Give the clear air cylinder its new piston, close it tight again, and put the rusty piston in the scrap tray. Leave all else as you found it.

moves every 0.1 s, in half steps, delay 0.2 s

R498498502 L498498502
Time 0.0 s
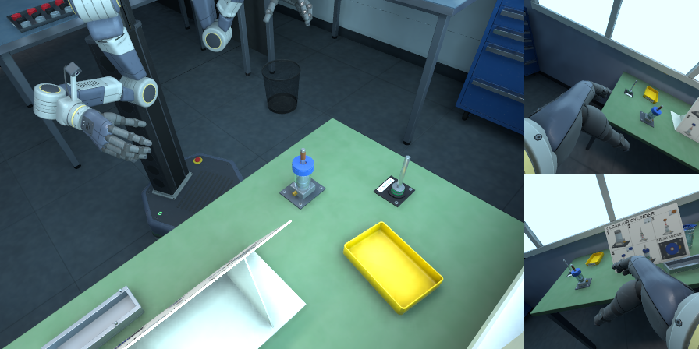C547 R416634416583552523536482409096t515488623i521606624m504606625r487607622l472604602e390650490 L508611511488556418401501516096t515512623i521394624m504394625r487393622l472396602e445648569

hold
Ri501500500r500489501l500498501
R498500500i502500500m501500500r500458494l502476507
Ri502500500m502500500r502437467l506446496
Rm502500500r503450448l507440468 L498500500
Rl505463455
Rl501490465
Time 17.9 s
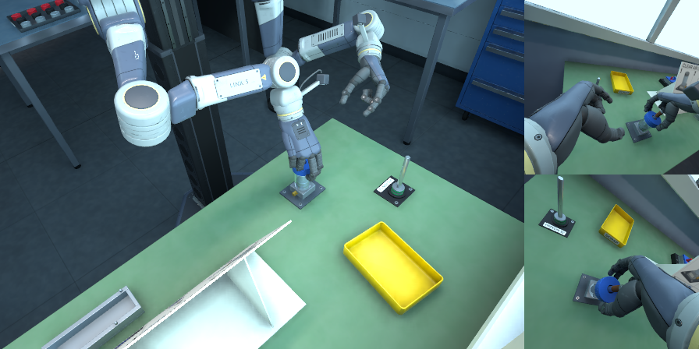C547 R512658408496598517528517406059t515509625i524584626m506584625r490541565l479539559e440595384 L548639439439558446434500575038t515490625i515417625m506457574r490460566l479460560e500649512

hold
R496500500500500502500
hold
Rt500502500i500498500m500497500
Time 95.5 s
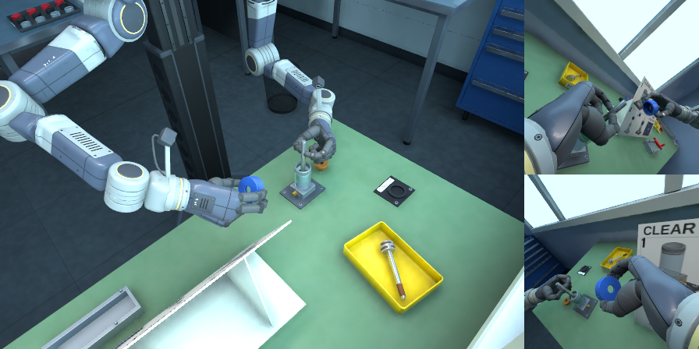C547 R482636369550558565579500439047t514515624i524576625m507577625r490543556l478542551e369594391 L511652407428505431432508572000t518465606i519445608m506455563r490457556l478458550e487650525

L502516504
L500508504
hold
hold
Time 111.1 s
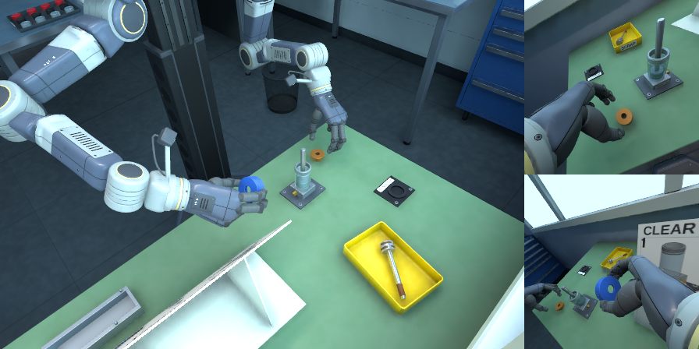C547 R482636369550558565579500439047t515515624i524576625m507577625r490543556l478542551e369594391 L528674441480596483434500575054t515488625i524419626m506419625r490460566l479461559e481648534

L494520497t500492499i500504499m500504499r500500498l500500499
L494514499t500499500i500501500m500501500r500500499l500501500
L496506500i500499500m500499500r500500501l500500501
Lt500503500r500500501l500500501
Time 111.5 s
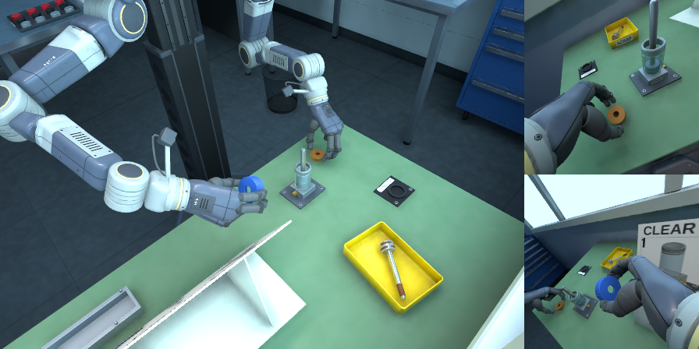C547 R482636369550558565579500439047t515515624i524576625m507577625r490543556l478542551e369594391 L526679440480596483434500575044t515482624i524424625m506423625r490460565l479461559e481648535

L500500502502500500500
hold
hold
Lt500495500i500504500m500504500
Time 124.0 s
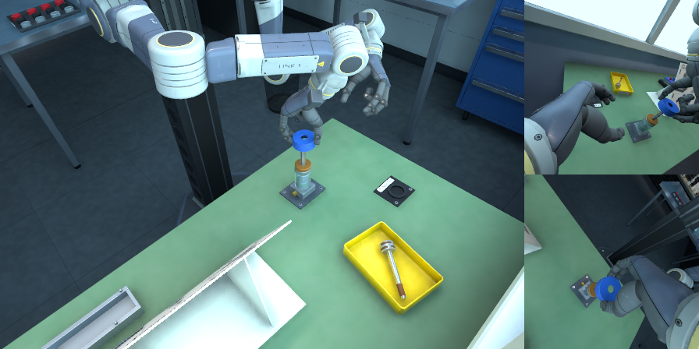C547 R512638408515598492412517544046t514515624i523576625m506577625r490543556l478542551e457574389 L548639440438557446434500575058t515490624i524417625m507417625r490460566l479461560e500649510

R498514500
R498516500
R498524502
R498534502
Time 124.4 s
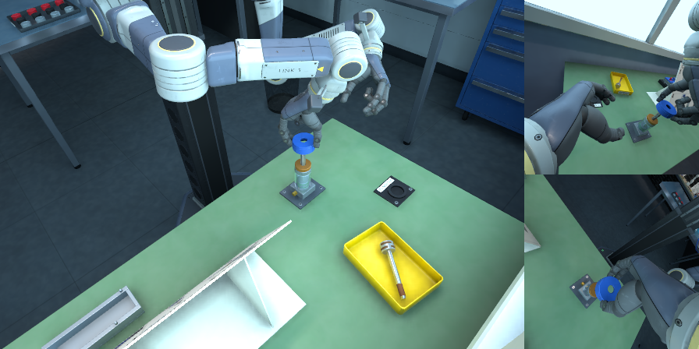C547 R512641409515599493412517544046t514515624i523576625m506577625r490543556l478542551e457576389 L548639440438557446434500575058t515490624i524417625m507417625r490460566l479461560e500649510

R498542500e502516504
R498546500e507516505
R496538502
R496528502
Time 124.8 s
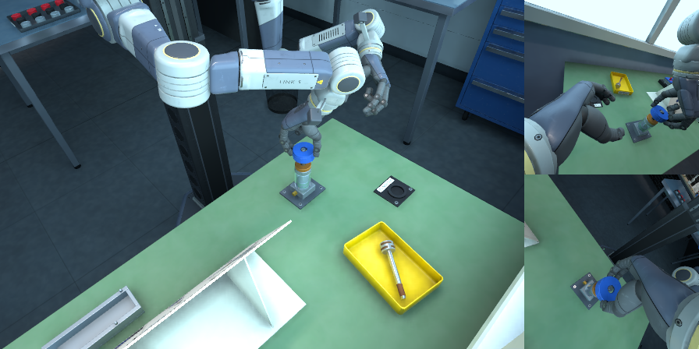C547 R512650409515599493412517544046t514515624i523576625m506577625r490543556l478542551e457580390 L548639440438557446434500575058t515490624i524417625m507417625r490460566l479461560e500649510

R498520500
R498516500
R498512502500498498500
R498510502
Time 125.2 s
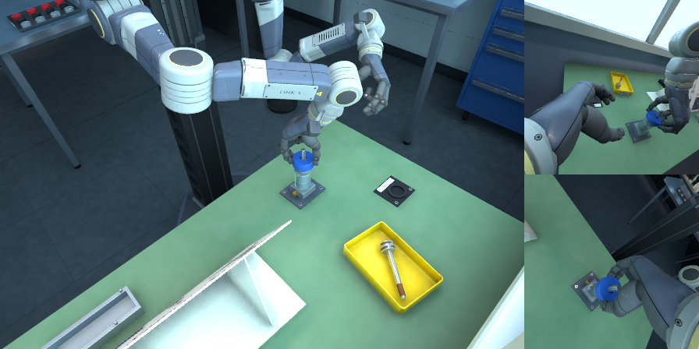C547 R512656409515599493412517544046t514515624i524576625m506577625r490543556l478542551e458583390 L548639440438557446434500575058t515490624i524417625m507417625r490460566l479461560e500650509

R498506502
hold
Ri497482496m501484495
hold
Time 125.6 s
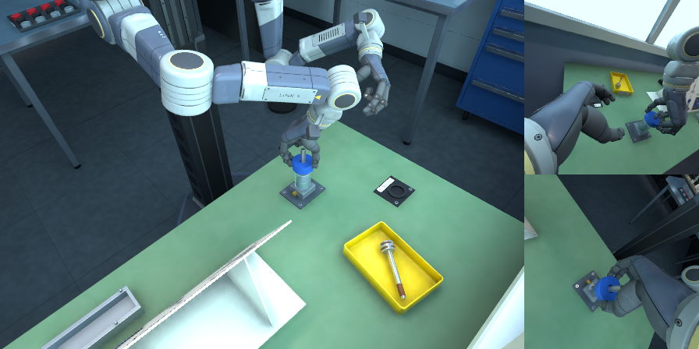C547 R512657409516598493412517544046t515515624i523576625m506576625r490543556l478542551e458584390 L548639440438557446434500575058t515490624i524417625m507417625r490460566l479461560e500650509

hold
R500500502500502500500
R500502502500506500500
R500502504500512500500
R500500504500522498500
R500500504500558498500e479508486
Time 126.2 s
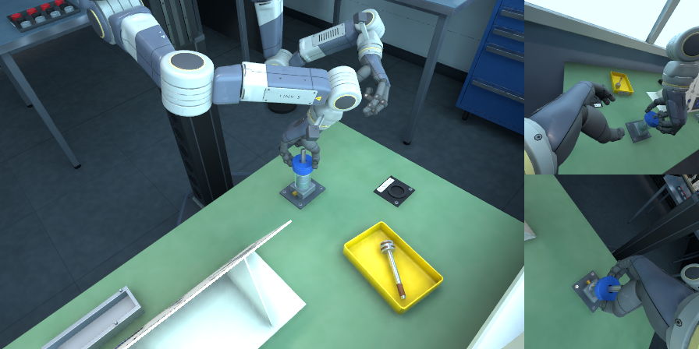C547 R512657409514599492414516548047t516515624i523576625m507576625r490543556l478542551e458585390 L548639440438557446434500575058t515490624i524417625m507417625r490460566l479461560e500650509

R503500506500598498500
R503500506498614498500e446512467
R502500504498616498500
R504500502500616498500t500534491i498483496m500485496e426510465
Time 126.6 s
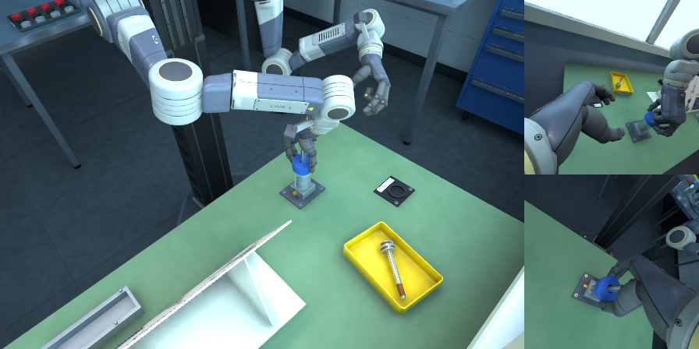C547 R512657409507599485458517589047t516514625i523576625m507576624r490543556l478542551e450587386 L548639440438557446434500575058t515490624i524417625m507417625r490460566l479461560e500649510

R504500502500616498500
R502500500498614498500e429494473
R504500500498612500500
R504500498500602500500e458470484
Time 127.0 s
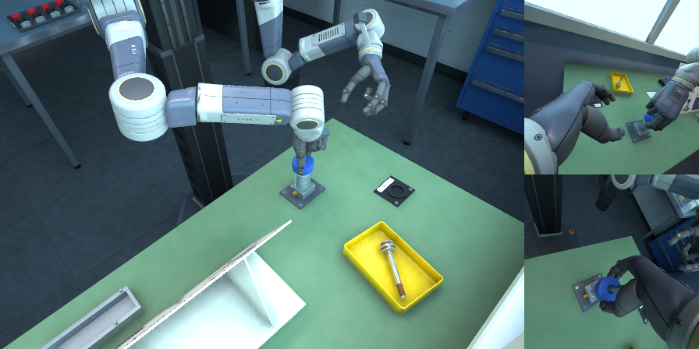C547 R512657409493599485542517589047t514514624i524575625m507576624r490543556l478542551e434588379 L548639440438557446434500575058t515490624i524417625m507417625r490460566l479461560e500649510

R502500498500590500500
R502500498498584500500
R500500498498580502500
R500500498500578502500e498504500
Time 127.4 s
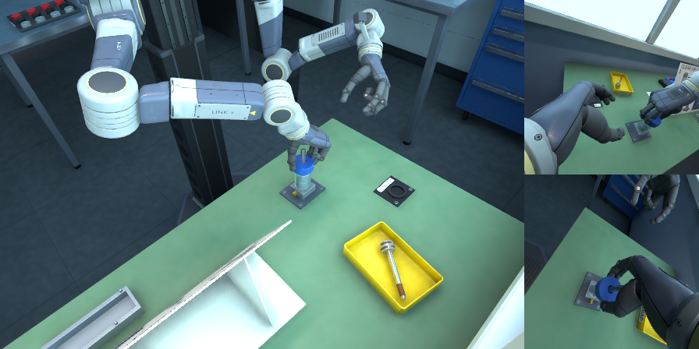C547 R513657409485599494590516540047t513514624i524575625m507576624r490543556l478542551e427581376 L548639440438557446434500575058t515490624i524417625m507417625r490460566l479461560e500649510

R498500498500580502500t504535491e492550503
R498500496500584502500
R498500496500588502500
R496500498498598502500
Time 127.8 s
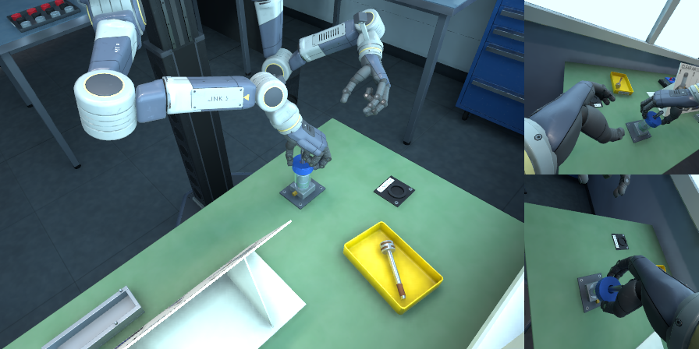C547 R513657409484599504597516481047t513514624i524576625m507576624r490543556l478542551e426585376 L548639440438557446434500575058t515490624i524417625m507417625r490460566l479461560e500649510

R496500498500608502500e554524519
R496500498502614502500
R494500499502618504500e572528533
R494500501500592504500
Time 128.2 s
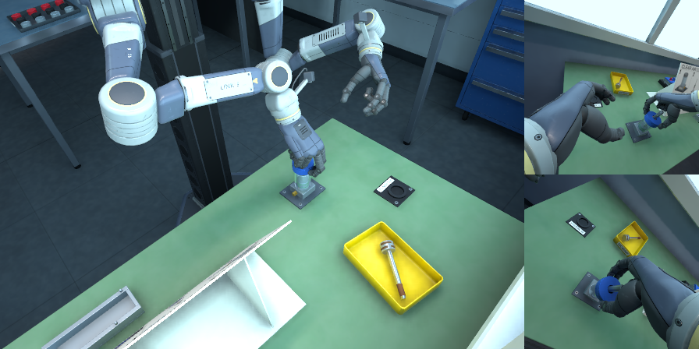C547 R513657408492599515555517418047t514514624i524576625m507576624r490543556l478542551e436591380 L548639440438557446434500575058t515490624i524417625m507417625r490460566l479461560e500649510

R496500502500542502500
R496500502502510502500
Rt505535491
hold
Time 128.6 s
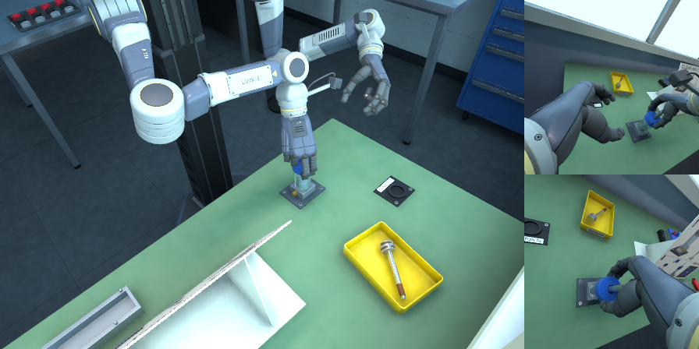C547 R512657408498599517516517403047t514514624i524576625m507576624r490543556l478542551e443594384 L549639440438557446434500575058t515490624i524417625m507417625r490460566l479461560e500649510

Rt502518498i498491499m500492499
R498500502502498500500t499500500i500499500m500500501
R498500504502492500500t499499500i500501500m500501500
R498500504502486500500t499498500i500503500m500503500
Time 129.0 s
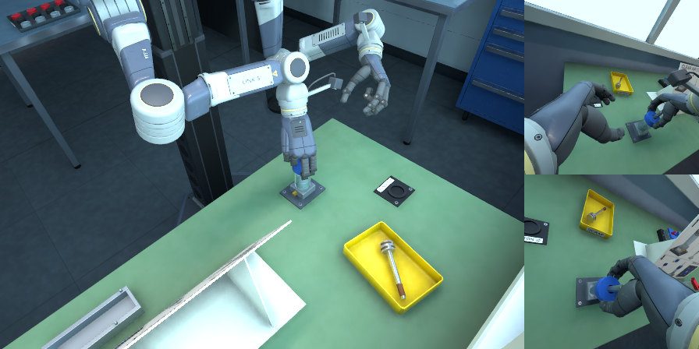C547 R512657408497599517517517403048t515513625i524576625m506577625r490543556l478542551e443594384 L548639440438557446434500575058t515490624i524417625m507417625r490460566l479461560e500649510

R500500502500460500500t499497500i500503500m500503500
R502500504500420500500t500494499i500506500m500506500r500499502l500499501e457476476
R500498504500394500500t501497500r500500504l501498505
R500498502500388500500t501500500i500502500m500502500r500499504l500499503e439470474
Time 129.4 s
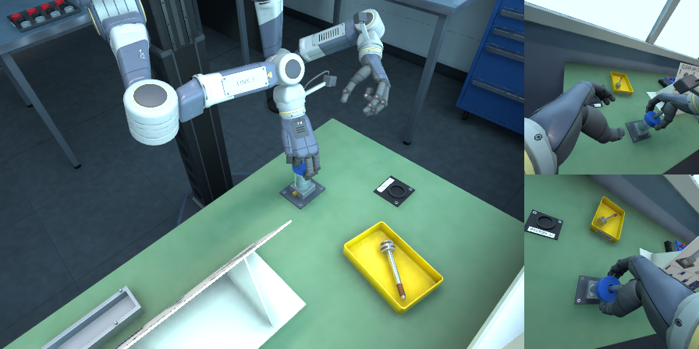C547 R513658408492598515548517414057t514510624i524581625m506582625r490543556l478542551e438592381 L548639440438557446434500575058t515490624i524417625m507417625r490460566l479461560e500649510

R500498502500394500500r500497504l501498505e452468481
R500498502502404498500r500497504l500499504e464462485
R500498504502410498500t500501500r500499505
R500498504500416498500l500500502
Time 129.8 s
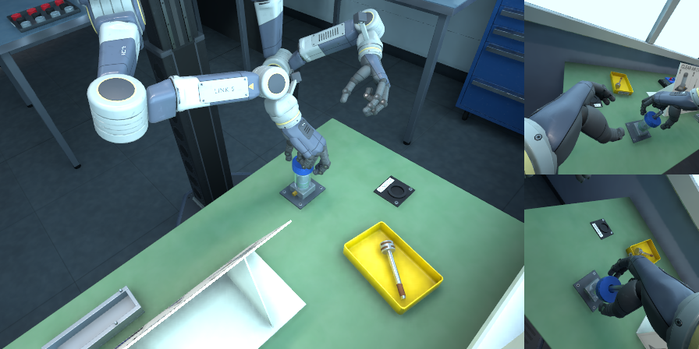C547 R512658409483598505595518475059t515509624i524583625m506584625r490540562l479539557e428584377 L548639440438557446434500575058t515490624i524417625m507417625r490460566l479461560e500649510

R498498502500420498500r500500502
R496498502500420500500r500500501l501500501
R498498502500416500500e509524505
R498498504500412500500
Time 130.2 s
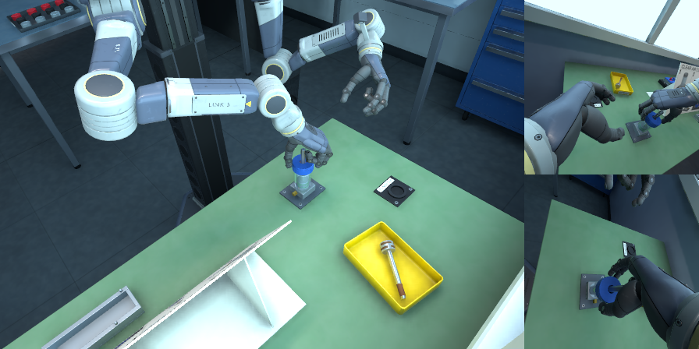C547 R512657409484598494592518535059t515510624i524583625m506584625r490540566l479539559e426585376 L548639440438557446434500575058t515490624i524417625m507417625r490460566l479461560e500649510

R496500504500406500500e535524513
R494500505500396500500
R494498505500388498500e564510522
R496498502500384498500
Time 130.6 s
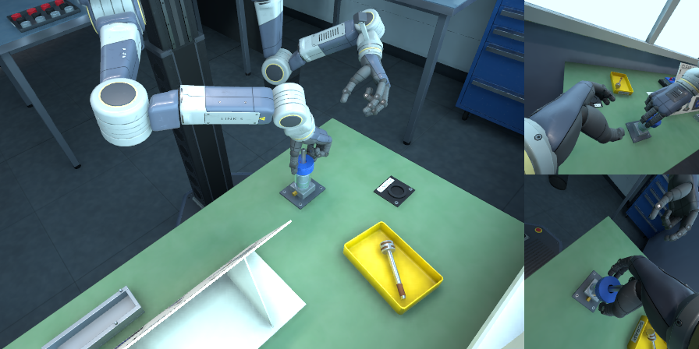C547 R512658409492598485546518587059t515510624i524583625m506584625r490540566l479539559e433590379 L548639440438557446434500575058t515490624i524417625m507417625r490460566l479461560e500649510

R496498500500382500500e578492532
R494500501500382500500e576482535
R494500499498384500500e570472535
R496498496498384500500
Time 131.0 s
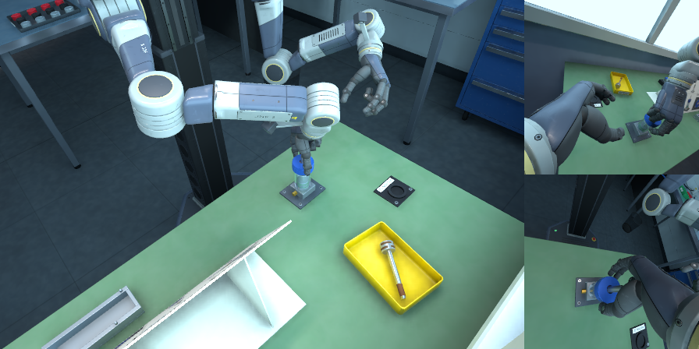C547 R512658409507599485461517590059t515510624i524583625m506584625r490540566l479539559e448589385 L548639440438557446434500575058t515490624i524417625m507417625r490460566l479461560e500649510

R496498496498398500500e547478529
R496500498498442500500
hold
hold
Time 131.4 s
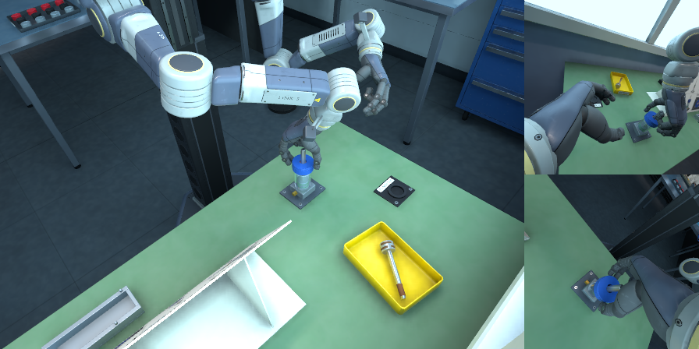C547 R512657409515599493412517545059t515510624i524583625m506584625r490540566l479539559e458584390 L549639440438557445434500575058t515490624i524417625m507417625r490460566l479461560e500649510

R498498500500502500500t500502500i500498500m500499500
R498498502500504500500t500510500i500490500m500490500
R498500502500510500500t500512500i500488500m500488500
R498500502500524500500t500501500i500501500m500499500
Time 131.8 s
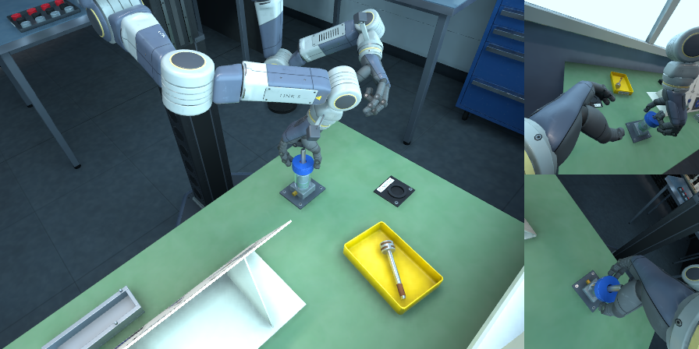C547 R512657409515599492412517545053t515512625i524580625m506581625r490540566l479539559e458584391 L548639440438557446434500575058t515490624i524417625m507417625r490460566l479461560e500649510

R500500502500560498500t501512499i499497500m500499499r500500499l500500499
R500500502500596498500t503525495i498491498m500493497r500500497l500500497e459516474
R500500502500614500500t504533492i498484497m499487496
R500500504500618500500t504531492r500500497l501500497e436514466
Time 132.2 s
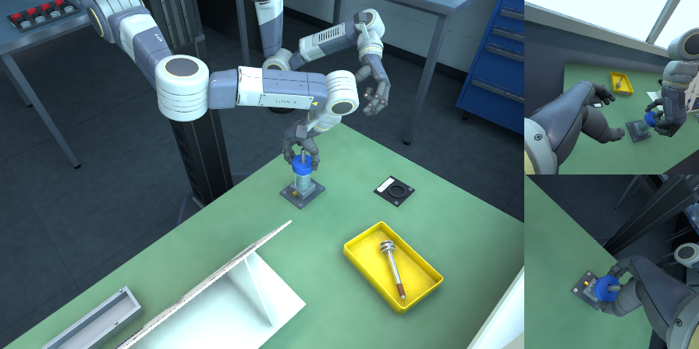C547 R512658409511598486440518578048t514515624i524579625m506578625r490540565l479539558e453587387 L549639440438557445434500575058t515490624i524417625m507417625r490460566l479461560e500649510

R500498504500616500500t505533491i498481496m499484496r500500497
R500498502502616498500r500500497l501501498e429504469
R500498502502616498500r500500497l500500498
R500498502500612500500t505534491i498482497m500486497r500500497l500500498e440482478
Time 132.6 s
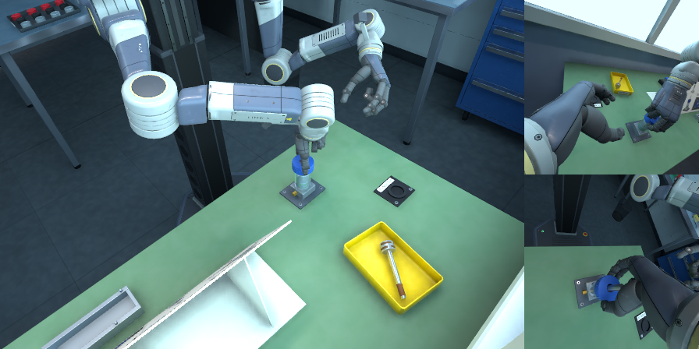C547 R513658409496598483522517596046t513515624i524578625m505576624r490540561l479540555e438589380 L548639440438557446434500575058t515490624i524417625m507417625r490460566l479461560e500649510

R500498502500600500500
R498498502500590498500r500501498l500501498e475460488
R498498502500584498500
R498500502500580500500e496468496
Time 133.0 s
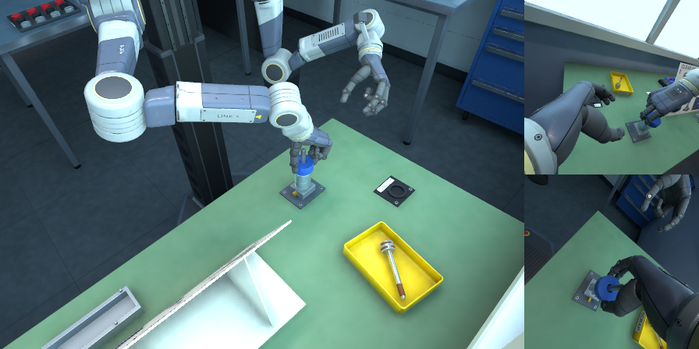C547 R513658408485599491583517553047t513515624i523578625m505576625r491540558l479540553e428583376 L548639440438557446434500575058t515490624i524417625m507417625r490460566l479461560e500649510

R498500504500578500500t506534490r499501499l500501499e494516501
R498498502500580500500e494552505
R498500502500586500500
R498500502498590502500t507534491m500485496r500502499
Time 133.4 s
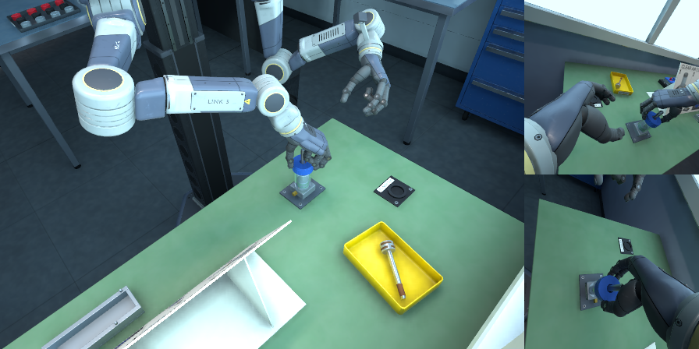C547 R512658408483599501598517496047t513516624i523578625m505576625r490541557l478541551e425584376 L548639440438557446434500575058t515490624i524417625m507417625r490460566l479461560e500649510

R500498502498598502500
R498498502500610500500e554530521
R498498502500616500500
R498498502500616502500e572528533
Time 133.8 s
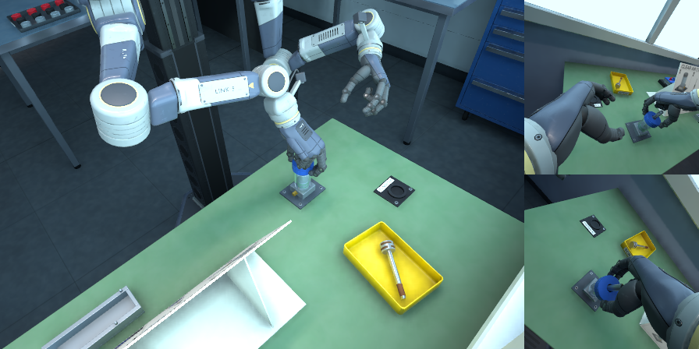C547 R512658408489598513569517430047t514516624i523578625m505576625r490543556l478542551e432591379 L548639440438557446434500575058t515490624i524417625m507417625r490460566l479461560e500649510

R500498502500586502500
R500498504498538502500
hold
R502498502
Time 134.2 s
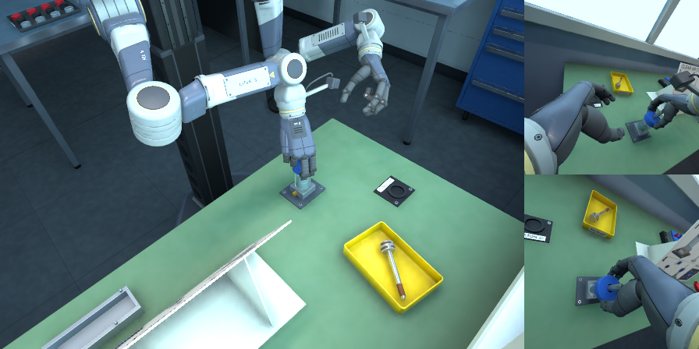C547 R512658408498599517517517403047t514516624i523578625m505576625r490543556l478542551e442595384 L548639440438557446434500575058t515490624i524417625m507417625r490460566l479461560e500649510

R498498502500500500500
hold
hold
hold
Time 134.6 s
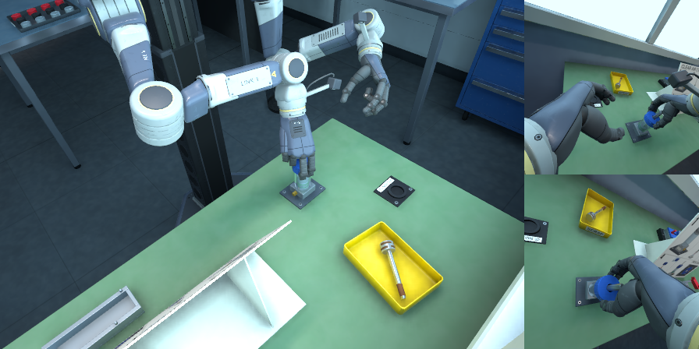C547 R512658408498599517516517403047t515516624i523578625m505576625r490543556l478542551e443595384 L548639440438557446434500575058t515490624i524417625m507417625r490460566l479461560e500649510

hold
R498498502500500500500
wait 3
R502498502502498500500t503523496i499487498m500491498
R504498502502494500500t500505500i500497500m500498500
R504498502502488500500t500499500i500501500m500501500
R504498504500478500500t500498500i500503500m500502500
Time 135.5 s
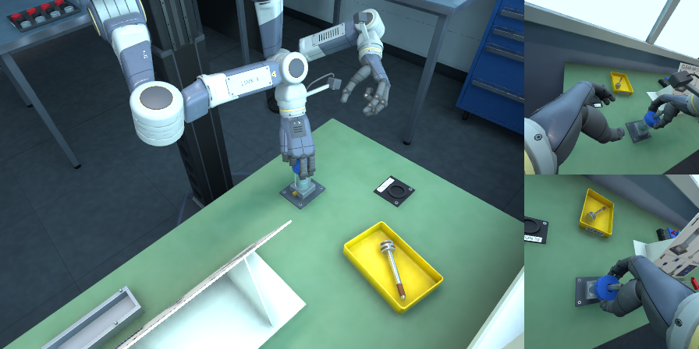C547 R512658408497599517517517403047t515515625i523578625m505576625r490543556l478542551e442595384 L548639440438557446434500575058t515490624i524417625m507417625r490460566l479461560e500649510

R504498504500440500500t501498500i500504500m500503500e470482483
R502498504500404500500t501494500i500505500m500505500r500499501l500500501
R498500502500390500500m501506500r500498504l500500503e435472470
R498500502500388500500t500498500i500501500m501503500r500499503l500499503
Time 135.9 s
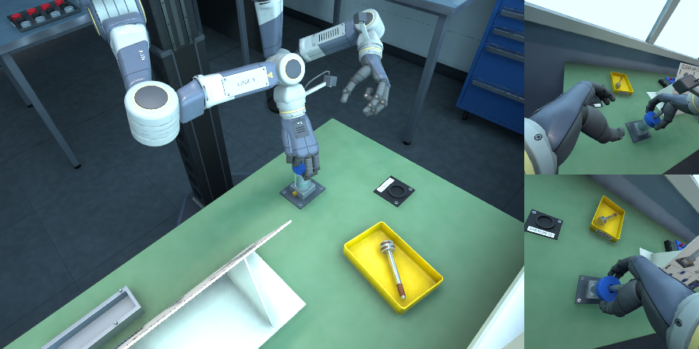C547 R513658408491598515548518414054t515512625i523582626m505580625r490543556l478542551e436592380 L549639440438557446434500575058t515490624i524417625m507417625r490460566l479461560e500649510

R500498504502398498500t500501500i500499500r500499506l501498505e458462482
R500498504502408498500r500499505l500499503
R498498502500414500500r500500504l500500503
R498498502500416500500t500501500r500500502l500500502e490494497
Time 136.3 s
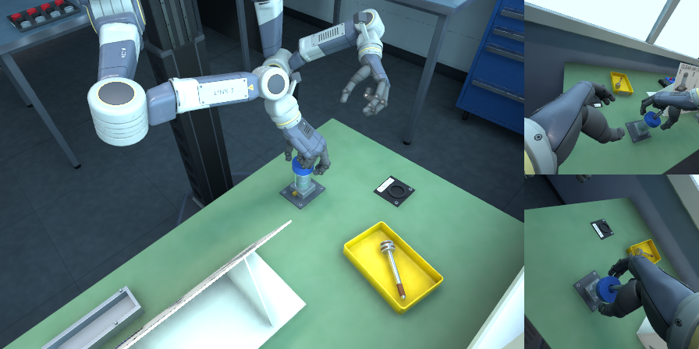C547 R513658409483598505595518475060t515509625i523584626m506584625r490541562l478540556e427585377 L548639440438557446434500575058t515490624i524417625m507417625r490460566l479461560e500649510

R498498504500416498500r500500502
R498498504500416498500
R496500502500412500500l501500501
R496500504500410500500e529524511
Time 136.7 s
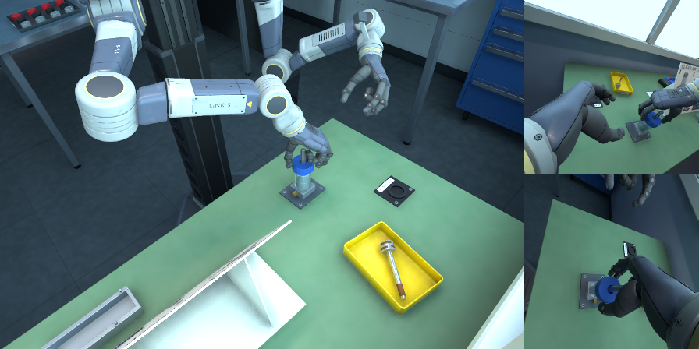C547 R513658409484598493591518537059t515510625i523583626m506584625r490541565l478540558e426587377 L548639440438557446434500575058t515490624i524417625m507417625r490460566l479461560e500649510

R494500505500400500500
R494498505500390500500l500499501e560512520
R494498503500384500500
R496498500500384498500e575492529
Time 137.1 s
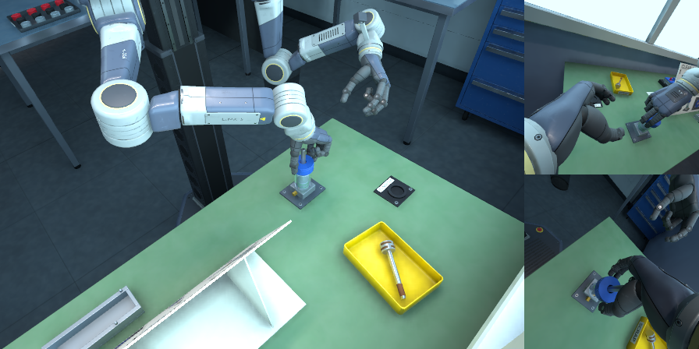C547 R512658409492598484543517588059t515510625i523583626m506584625r490541566l479540559e435591380 L548639440438557446434500575058t515490624i524417625m507417625r490460566l479461560e500649510

R494500501500384500500
R494500501498382500500e572474535
R496498498498382500500
R496498496498388500500e556476533
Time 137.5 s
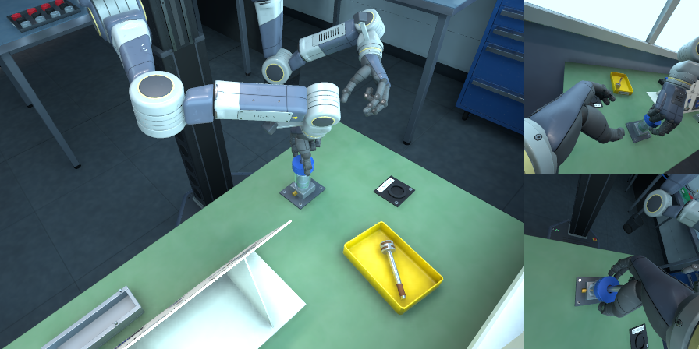C547 R512658409508599485459517590059t515510625i523583626m506584625r490541566l479539560e450588386 L548639440438557446434500575058t515490624i524417625m507417625r490460566l479461560e500649510

R496500498500424500500
R498498500500470500500
hold
hold
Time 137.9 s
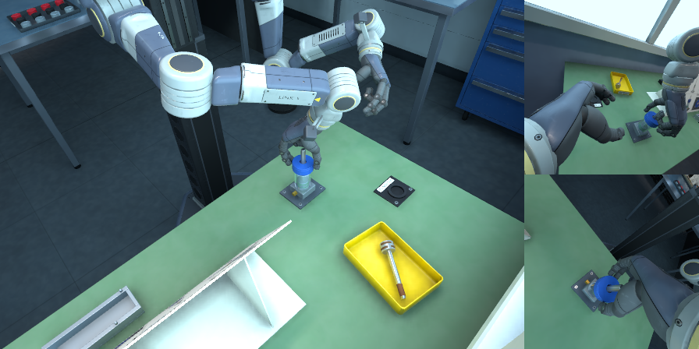C547 R512658409516599493412517544059t515510625i523583626m506584625r490541566l479539560e458585390 L549639440438557445434500575058t515490624i524417625m507417625r490460566l479461560e500649510

R498500500t500501500i500498500m500497500
R498500500500504500500t500510500i500490500m500489500
R498500500500512500500t500511500i500488500m500488500
R498498502500524500500t500511500i500494500m500495500
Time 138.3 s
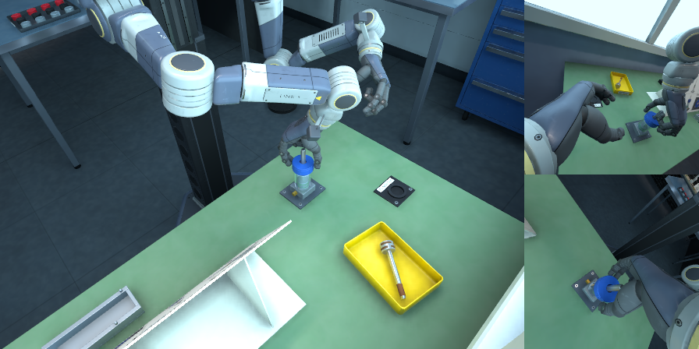C547 R512658409516599493412517544057t515510625i523582626m506582626r490541566l479539560e458585391 L548639440438557446434500575058t515490624i524417625m507417625r490460566l479461560e500649510

R500498502500560498500t501506499i500497499m500498499e481508486
R500500502500596498500t502519496i499492498m500492497r500500498l500501498
R500500504500612500500t503530492i498484497m500485495r500500497l501500497e449516469
R500498504500616500500t504533492i498483497m500484495l501500497
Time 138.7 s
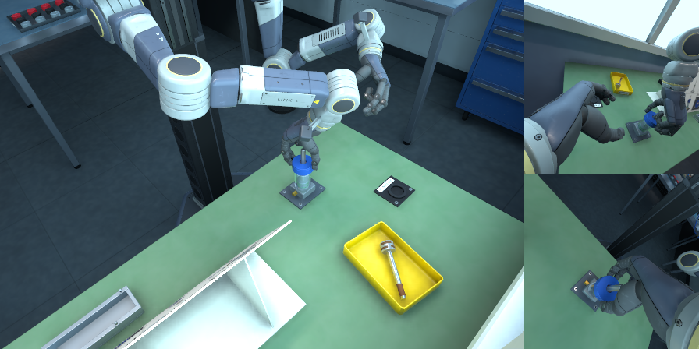C547 R512658409512598488432518571049t514514625i524579626m506578626r490541566l479539560e452587387 L548639440438557446434500575058t515490624i524417625m507417625r490460566l479461560e500649510

R500498502500616500500t504534491i498482496m500483495r500500497l501501497e430510467
R500498502500616500500r500500497l501500497
R500498502500614500500l500500498e429492473
R500498500500612498500t505535491r500500497l500500498
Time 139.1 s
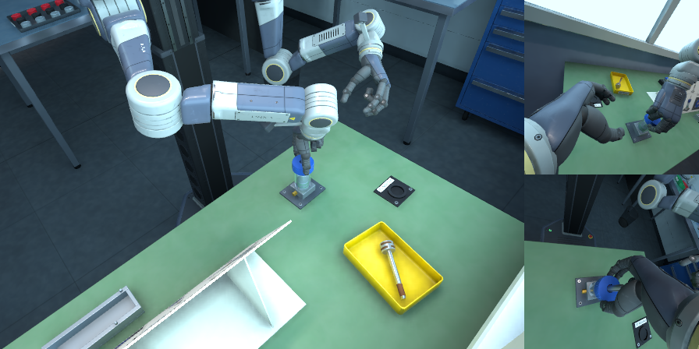C547 R512658409498598483512517598047t514515624i524577625m506576625r490541562l479540556e438589380 L548639440438557446434500575058t515490624i524417625m507417625r490460566l479461560e500649510

R500498500500600498500e456476484
R500498502500588500500r500501497l500501498
R498498502500584500500
R498498502500580500500
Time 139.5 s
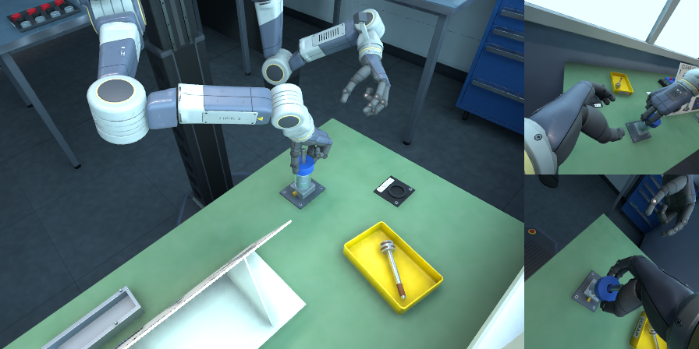C547 R513658408486599490578517560047t514515625i525577625m506576625r490540559l479540553e428584377 L548638440438557446434500575058t515490624i524417625m507417625r490460566l479461560e500649510

R498498502498578500500t506535490i497483497r499501499l500501499e496510500
R498498502498578500500e494548505
R498498502500584500500
R498498502500590500500r500501499
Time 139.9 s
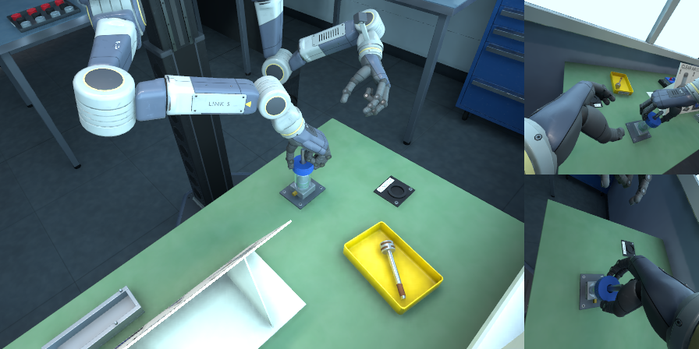C547 R513658408483599500598517504047t514515624i524577625m506576625r490542557l478541552e425586376 L548639440438557446434500575058t515490624i524417625m507417625r490460566l479461560e500649510

R498498502498600502500
R498498502498610502500
R498498502498614502500e567528528
R498498502500614502500
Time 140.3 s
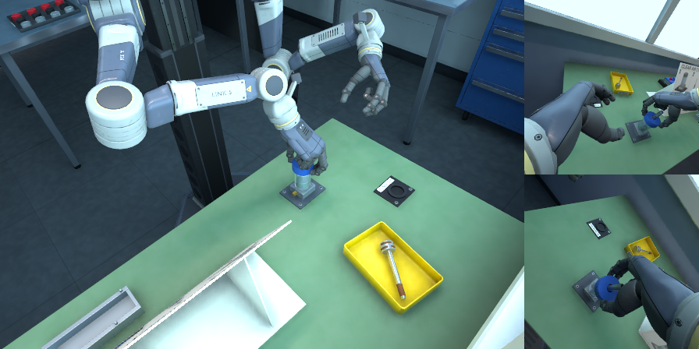C547 R512658408487598512576517438047t515515624i524577625m506576625r490543556l478541551e432593379 L548639440438557446434500575058t515490624i524417625m507417625r490460566l479461560e500649510

R498498502500586502500e555520529
R500498504498538502500
Rt506534490i498482496
R500498502500500502500
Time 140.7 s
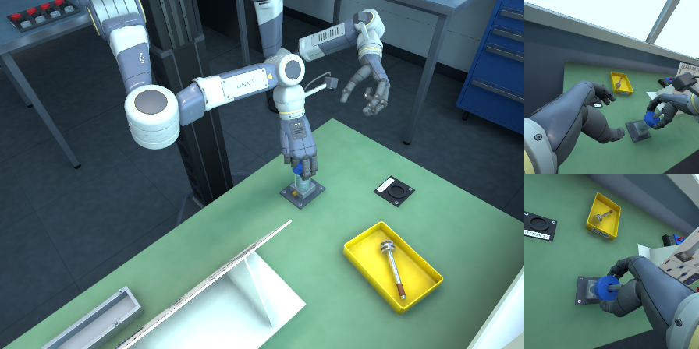C547 R512658408498598517517518403047t514515624i524577625m506576625r490543556l478541551e442597384 L548639440438557446434500575058t515490624i524417625m507417625r490460566l479461560e500649510

R498498502500500500500
R500498502
hold
hold
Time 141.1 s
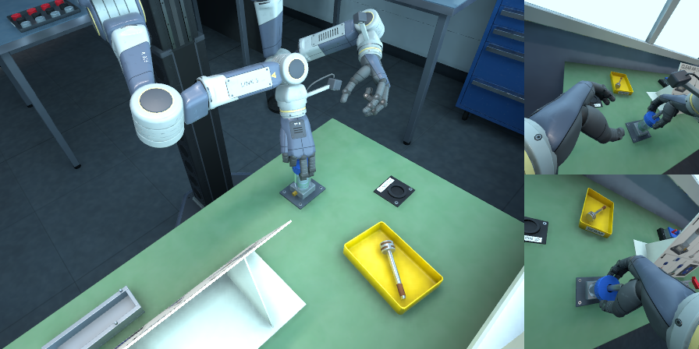C547 R512658408498599517516517403047t516515624i524577625m506576625r490543556l478541551e442597384 L548639440438557446434500575058t515490624i524417625m507417625r490460566l479461560e500649510

hold
R502498502500496500500t503520497i499490499m500491498
R502498504500494502500t500502500i500499500m500499500
R504498504500488502500t500499500i500501500m500501500
R504498504502476500500t500498500i500503500m500503500
